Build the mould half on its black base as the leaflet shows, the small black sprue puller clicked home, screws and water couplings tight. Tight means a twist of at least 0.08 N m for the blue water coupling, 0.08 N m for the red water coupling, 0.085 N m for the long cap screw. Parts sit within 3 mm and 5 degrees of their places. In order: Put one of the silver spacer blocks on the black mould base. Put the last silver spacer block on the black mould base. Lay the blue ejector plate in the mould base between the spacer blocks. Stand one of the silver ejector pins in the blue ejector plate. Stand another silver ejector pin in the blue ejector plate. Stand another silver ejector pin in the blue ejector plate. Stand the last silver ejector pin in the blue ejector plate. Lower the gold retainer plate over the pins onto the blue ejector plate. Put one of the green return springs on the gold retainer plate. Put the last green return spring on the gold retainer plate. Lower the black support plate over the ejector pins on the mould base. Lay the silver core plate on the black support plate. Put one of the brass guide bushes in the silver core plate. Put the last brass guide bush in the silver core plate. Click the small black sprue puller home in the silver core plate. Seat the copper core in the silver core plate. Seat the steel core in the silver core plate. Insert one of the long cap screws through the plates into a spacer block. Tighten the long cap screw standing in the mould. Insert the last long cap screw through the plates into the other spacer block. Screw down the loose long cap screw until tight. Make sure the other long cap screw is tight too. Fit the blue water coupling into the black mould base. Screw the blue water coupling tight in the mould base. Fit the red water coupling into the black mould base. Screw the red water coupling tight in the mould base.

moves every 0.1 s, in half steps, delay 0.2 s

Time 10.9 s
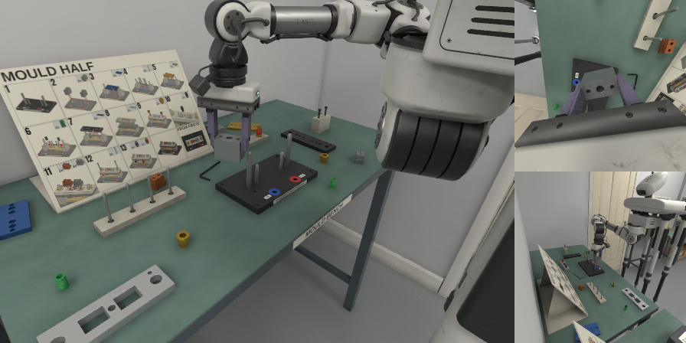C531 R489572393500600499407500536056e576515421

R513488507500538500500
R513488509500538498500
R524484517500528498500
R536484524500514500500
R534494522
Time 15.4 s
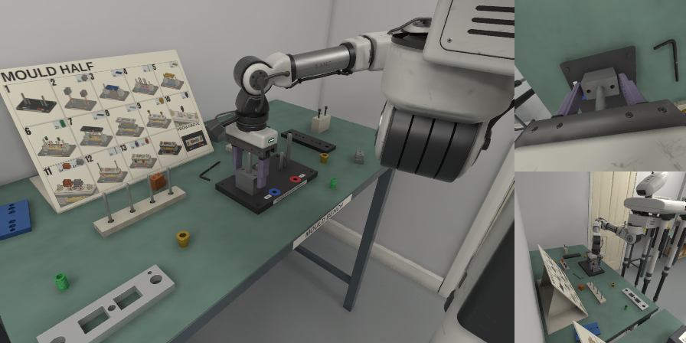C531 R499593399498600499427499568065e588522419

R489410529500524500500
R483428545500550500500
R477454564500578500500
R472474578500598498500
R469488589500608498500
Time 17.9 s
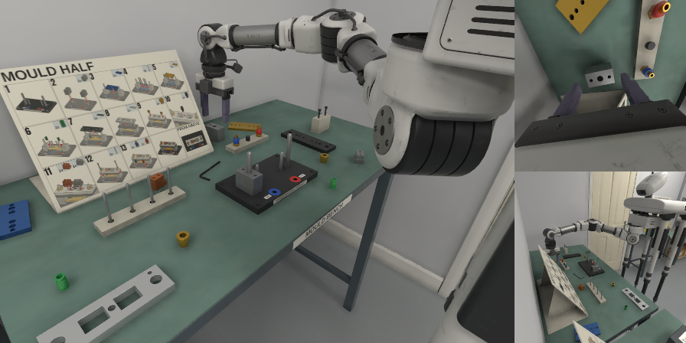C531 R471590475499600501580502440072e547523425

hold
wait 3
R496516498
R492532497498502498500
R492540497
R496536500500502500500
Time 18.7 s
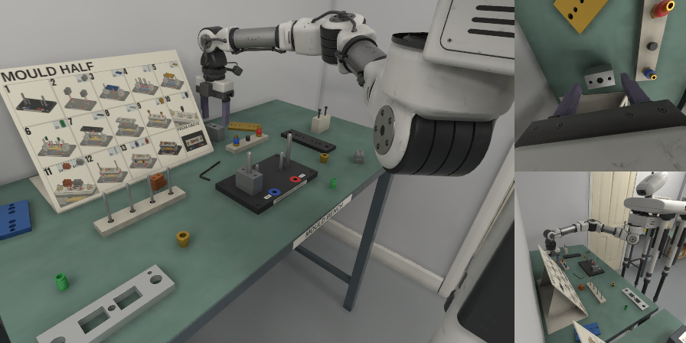C531 R471592475498600501580502440072e547524425

R502528500
R502520500
R500510500
hold
hold
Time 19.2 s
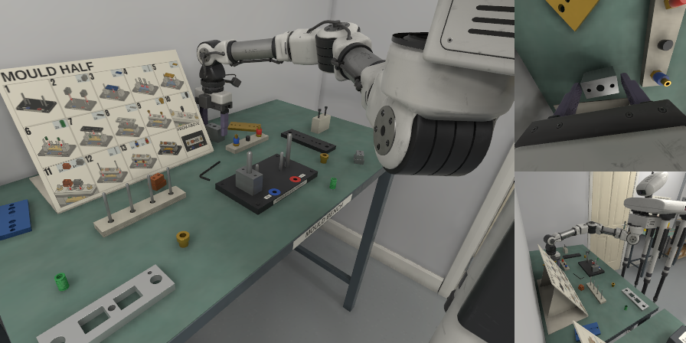C531 R470601475499600500579501439072e546528426

hold
R500500500500500500460
R500500500500500500460
R500500500500500500460
R500500500500500500460
R500500500500500500460
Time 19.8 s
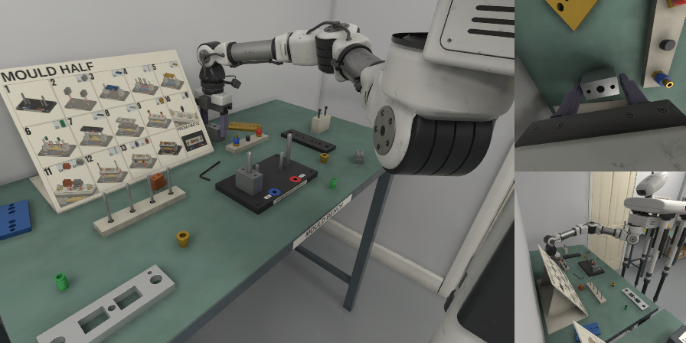C531 R470601475499600500580501439056e546528426

R500500500500500500490
R500500500500500500490
R500500500500500500490
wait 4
R500476500
R500450500
R498416500500500500500
R500396498
R500384500
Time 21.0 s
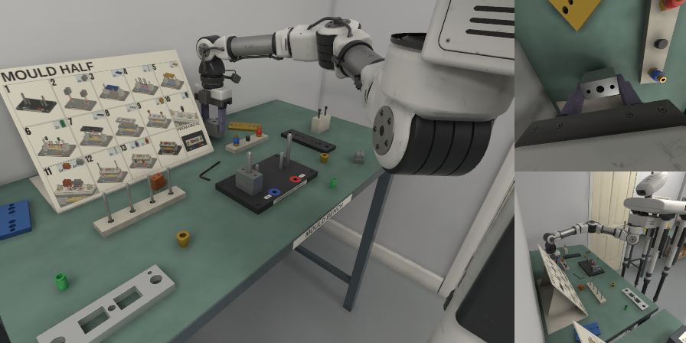C531 R470595475499600500580501439056e546526426

R502386500
R511400489
R527420475
R551454453500502500500
R573484433500506500500e604472491
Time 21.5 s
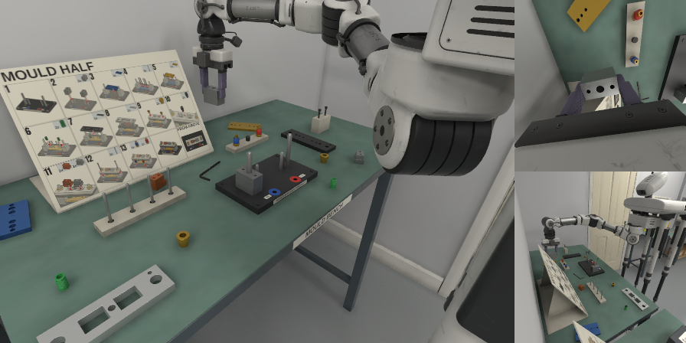C531 R472567472499600500580501439056e549511423

R584502422498506500500e620498490
R585502420498506500500e614504486
R582502422498504500500e605494475
R583502420498504500500e601502472
R585502420498504500500e602518470
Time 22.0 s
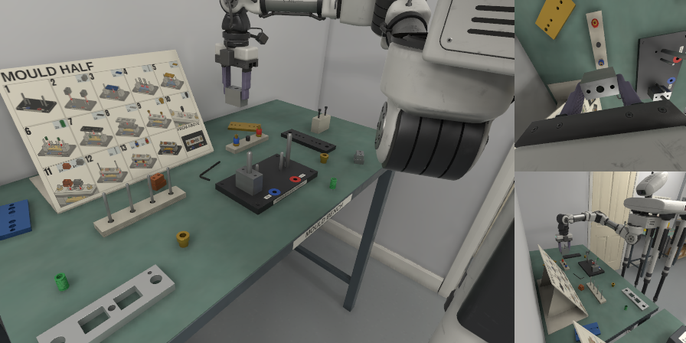C531 R490566456499600501577501436056e571509420

R584502422498506500500e598516464
R584504422500506500500
R580504422498504500500
R574506429498504500500
R562510440498504500500
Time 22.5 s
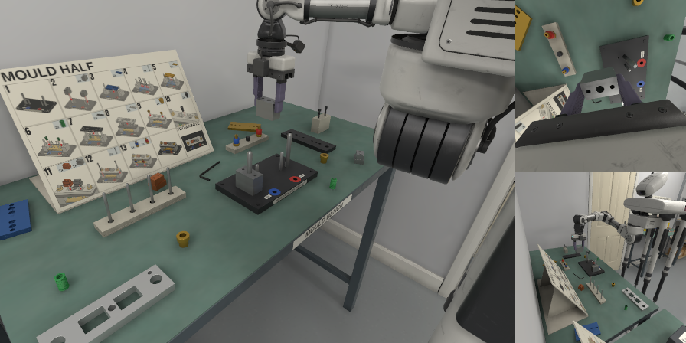C531 R514567435499600501574501433056e601509408

R543516458
R525516476
R509510491
R502504498
hold
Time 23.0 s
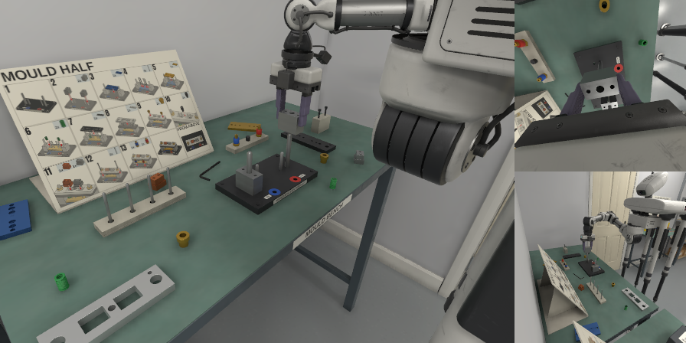C531 R524571426499600500573501432056e611510401

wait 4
R500498500502502500500
R498500500
R500506500
R500512500
R500518500
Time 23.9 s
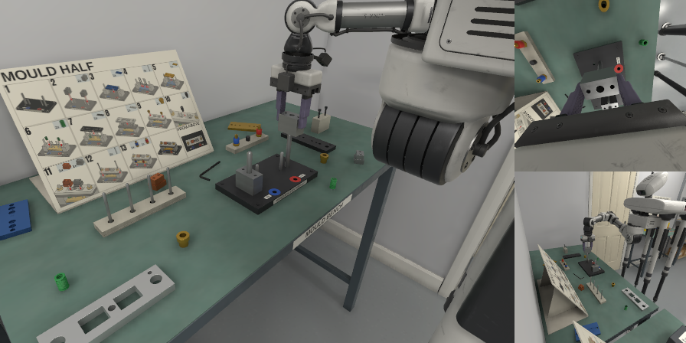C531 R523572426499600501572501431056e611510401

R500524498
R500534498
R500540500502500502500
R500542500
R500544500500500500500e503526508
